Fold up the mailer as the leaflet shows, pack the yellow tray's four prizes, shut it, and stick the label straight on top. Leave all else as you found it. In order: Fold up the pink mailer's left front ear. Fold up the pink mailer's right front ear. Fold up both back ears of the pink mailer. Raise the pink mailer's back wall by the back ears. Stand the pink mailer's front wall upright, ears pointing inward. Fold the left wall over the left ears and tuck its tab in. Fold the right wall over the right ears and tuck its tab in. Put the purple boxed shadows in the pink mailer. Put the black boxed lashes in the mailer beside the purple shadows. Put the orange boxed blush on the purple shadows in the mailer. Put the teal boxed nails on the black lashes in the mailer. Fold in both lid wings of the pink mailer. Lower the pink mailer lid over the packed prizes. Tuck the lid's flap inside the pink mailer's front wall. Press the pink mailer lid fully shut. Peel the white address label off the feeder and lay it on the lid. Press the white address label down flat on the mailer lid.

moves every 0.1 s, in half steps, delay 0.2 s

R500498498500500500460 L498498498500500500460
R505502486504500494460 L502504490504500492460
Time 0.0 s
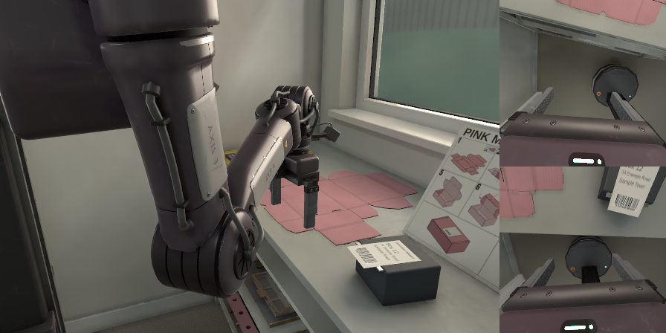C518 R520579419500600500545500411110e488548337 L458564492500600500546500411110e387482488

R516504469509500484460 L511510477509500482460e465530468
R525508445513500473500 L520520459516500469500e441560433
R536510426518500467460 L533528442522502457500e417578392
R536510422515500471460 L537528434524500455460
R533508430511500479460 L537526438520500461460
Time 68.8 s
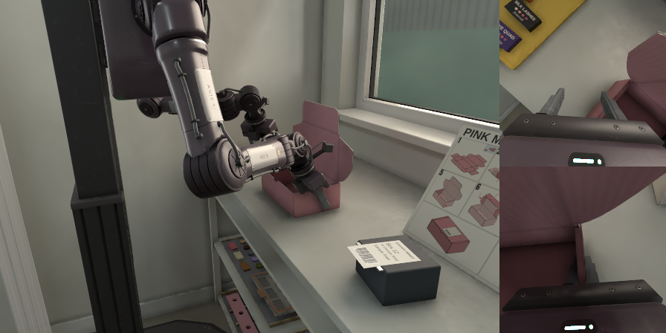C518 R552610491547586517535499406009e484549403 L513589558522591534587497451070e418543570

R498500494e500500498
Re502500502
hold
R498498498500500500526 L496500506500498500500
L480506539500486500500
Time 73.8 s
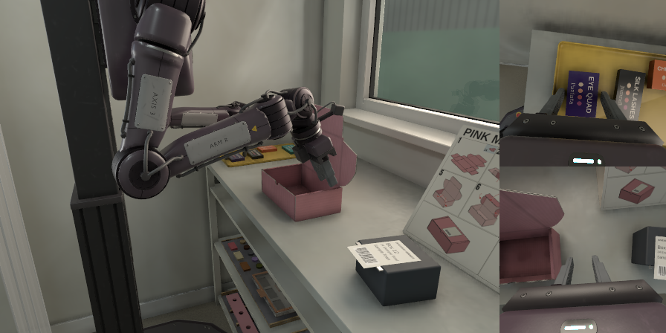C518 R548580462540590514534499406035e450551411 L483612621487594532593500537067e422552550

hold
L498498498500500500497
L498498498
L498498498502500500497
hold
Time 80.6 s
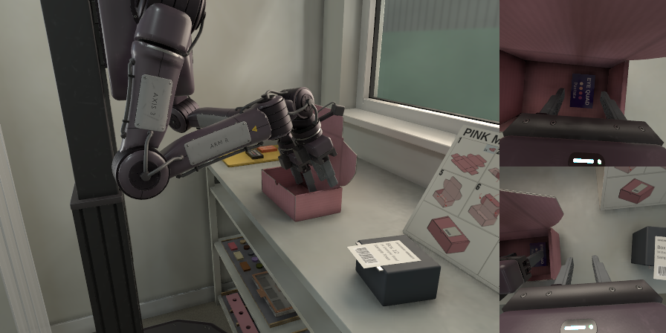C518 R548580462540590514534500406035e449551411 L540597503532594512536500407069e447551545

L456488590500464500500
L453500596500462502500
L453502596500462502500
L455502596502462500500
L455502594502462500500
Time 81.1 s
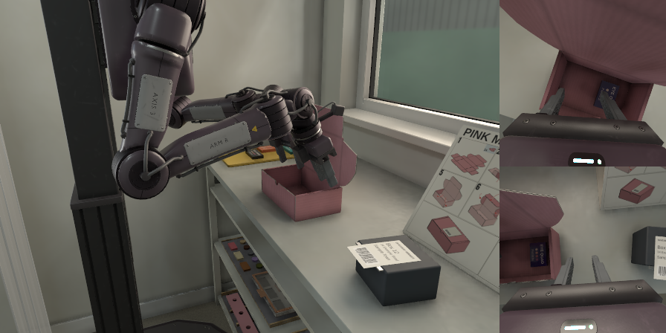C518 R548580462540590514534500406035e449551411 L531588523527594520560499420069e439550556

L453502594500462500500
L455502594500464500500
L459504596502464500500
L465508598502464500500
L473510599500468500500
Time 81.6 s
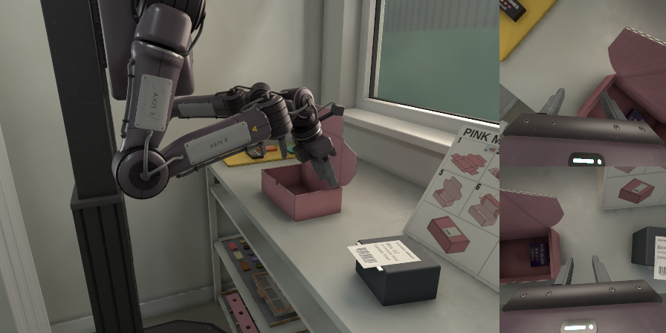C518 R548580462540590514534500406035e449551411 L519588549519594528584499446069e425548564

L479512597500470500500
L483514597502470500500
L483514599502470500500
L483514599502470500500
L483514597502470500500
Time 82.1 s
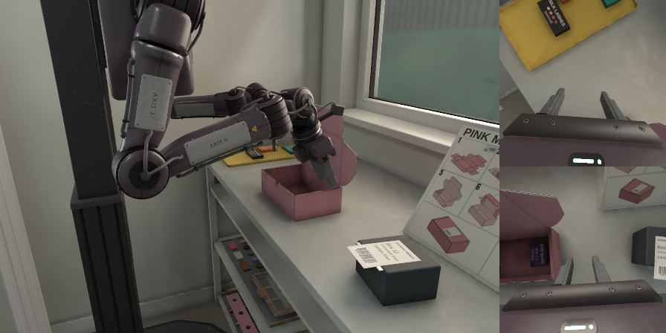C518 R548580462540590514534499406035e450551411 L512591577509594533597499475069e419548561

L483514597500470500500
L483514597500470500500
L485512597502470500500
L485512595502472500500
L486512585500474500500
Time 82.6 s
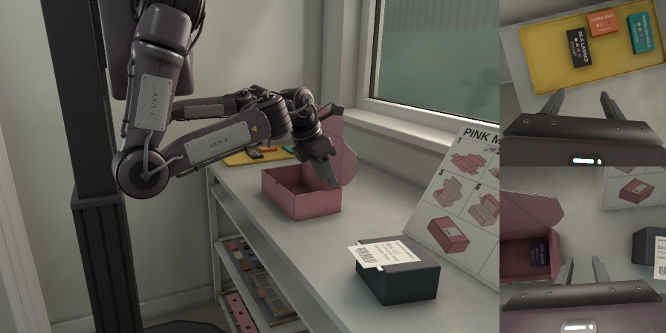C518 R548580462540590514534499406035e450551411 L507596604499594534600500503069e424550558

L486508573500478500500
L489504558502482500500
L492504544502486500500
L495502524
hold
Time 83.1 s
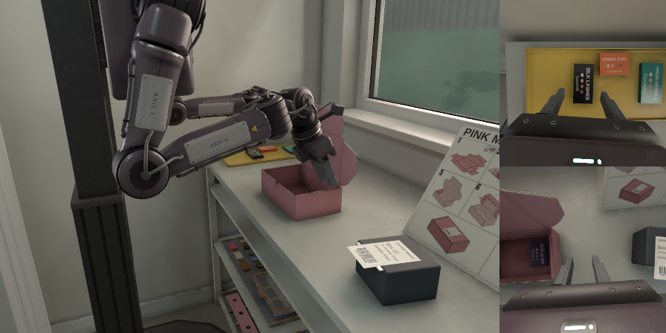C518 R548580463540590514534499406035e449551411 L504599626491594532596500526069e435549561

hold
hold
hold
L498514498500500500494
L498532498
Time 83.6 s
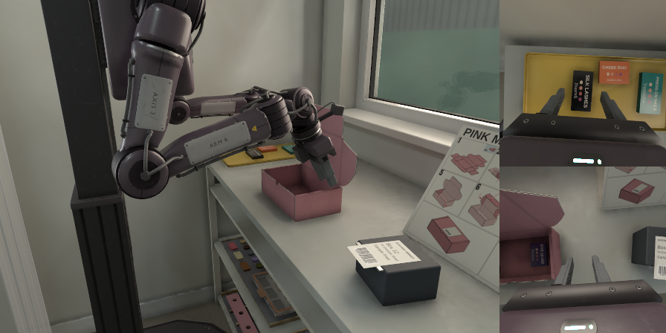C518 R548580462540590514534499406035e449551411 L504600630490594533596500529069e436548562

L500540498
L500538496
L498534496
L498528498
L498516498
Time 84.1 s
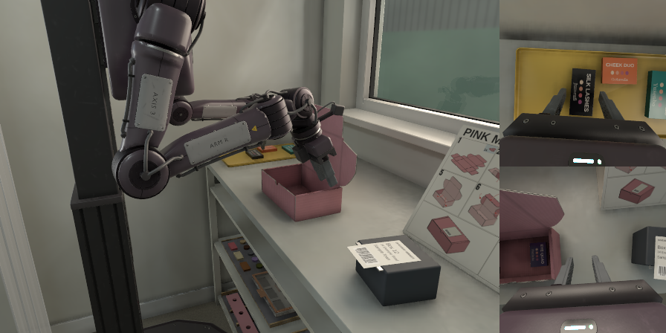C518 R548580462540590514534499406035e449551411 L504608630489594532596501529063e438549559

hold
hold
hold
L498498498500500498497
hold
L500498498500500500500
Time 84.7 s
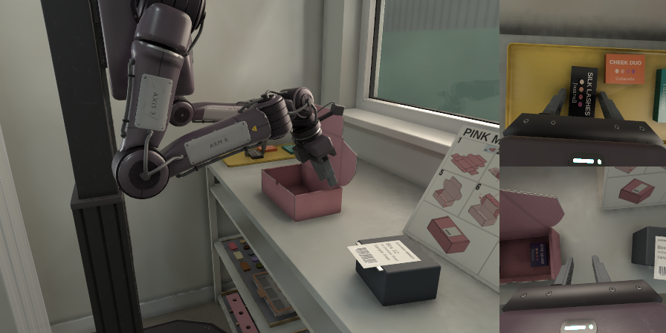C518 R548580462540590514534499406035e449551411 L503612629490594533596500529063e439549558

hold
L500498500500500500497
hold
L498498498500500500497
hold
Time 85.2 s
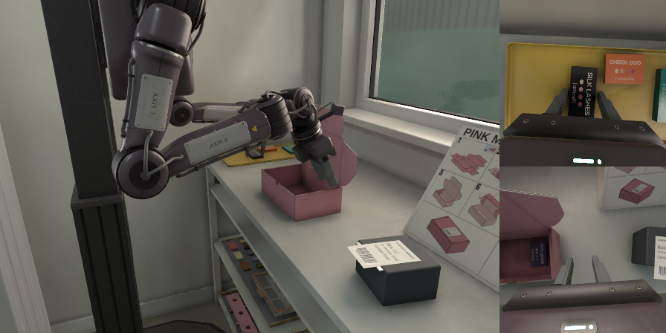C518 R548580462540590514534499406035e449551411 L504612630490594532596500529057e440549558

L498498498502500500497
hold
L498498498500500500497
hold
L498498498500500500497
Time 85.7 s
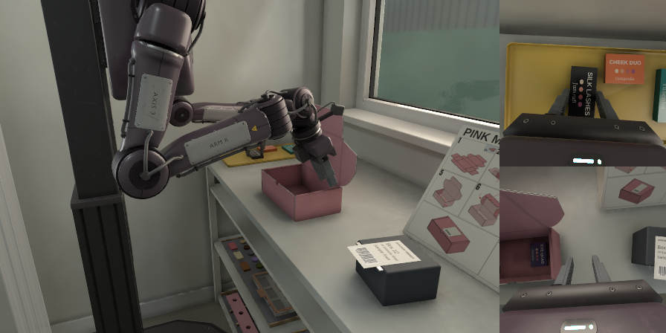C518 R548580462540590514534499406035e449551411 L504612630490594533596500529051e439549558

hold
L498486498500500500497
L500468498
L501446486500504500500
L504428464500510500500
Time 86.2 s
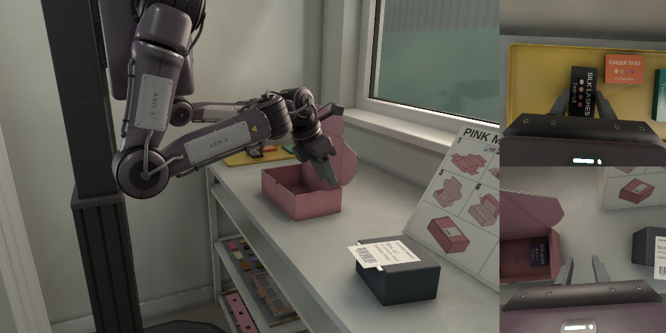C518 R548580462540590514534499406035e449551411 L503611629490594533596500529049e439549558

L509434438500518500500
L512458414500524500500
L513476400500530500500
L515482397500532500500
L515484395500530500500
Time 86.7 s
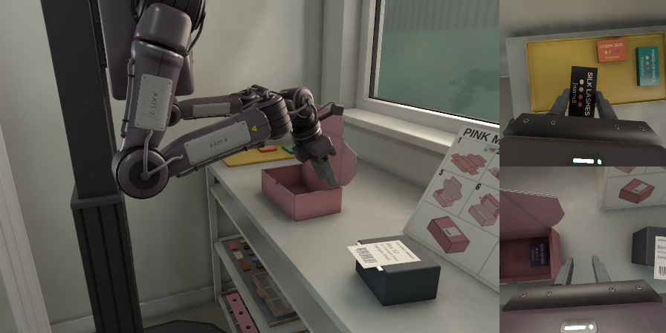C518 R548580462540590514534499406035e449551411 L506596615495594534599500514049e430549560

L515486397500530500500
L515486397500530500500
L515486397500530500500
L515484397498530500500
L515484397498532500500
